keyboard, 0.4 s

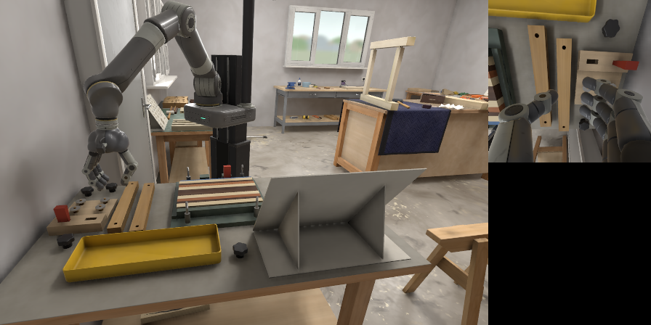R -420 375 748, -5 100 -2, -98 -6 -19, 42, tips 0 -34 176, 30 31 178, 0 31 178, -30 31 178. Base. Camera 1353, 1 37 93, 100 -3 0

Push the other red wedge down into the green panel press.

> a82 f1 s53 i1 j1
